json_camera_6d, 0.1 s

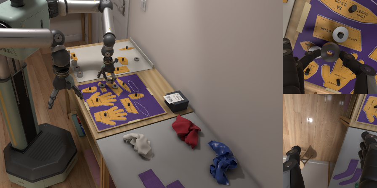R -356 28 1269, -10 77 63, 75 -36 56, 126, tips 0 -75 145, 23 74 147, 0 74 147, -23 74 147. L -219 -96 1843, -4 73 68, 77 46 -45, 35, tips 0 28 145, 23 -87 141, 0 -25 146, -23 -80 145. Base. Camera 1197, 10 -77 -63
{"right": {"position": [-0.356, 0.028, 1.269], "rotation": [-0.655, -0.532, 0.537, 0.749, -0.361, 0.556], "gripper": 0.126, "thumb": [0.000, -0.075, 0.145], "index": [0.023, 0.074, 0.147], "middle": [0.000, 0.074, 0.147], "ring": [-0.023, 0.074, 0.147]}, "left": {"position": [-0.219, -0.096, 1.843], "rotation": [0.641, -0.506, 0.578, 0.767, 0.462, -0.446], "gripper": 0.035, "thumb": [0.000, 0.028, 0.145], "index": [0.023, -0.087, 0.141], "middle": [0.000, -0.025, 0.146], "ring": [-0.023, -0.080, 0.145]}, "base": [0.000, 0.000, 0.000]}

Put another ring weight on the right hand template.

{"right": {"position": [-0.356, 0.028, 1.269], "rotation": [-0.655, -0.532, 0.537, 0.749, -0.361, 0.556], "gripper": 0.126, "thumb": [0.000, -0.075, 0.145], "index": [0.023, 0.074, 0.147], "middle": [0.000, 0.074, 0.147], "ring": [-0.023, 0.074, 0.147]}, "left": {"position": [-0.246, -0.062, 1.798], "rotation": [0.641, -0.499, 0.583, 0.766, 0.465, -0.444], "gripper": 0.021, "thumb": [0.000, 0.015, 0.141], "index": [0.023, -0.089, 0.141], "middle": [0.000, -0.005, 0.139], "ring": [-0.023, -0.079, 0.145]}, "base": [0.000, 0.000, 0.000]}
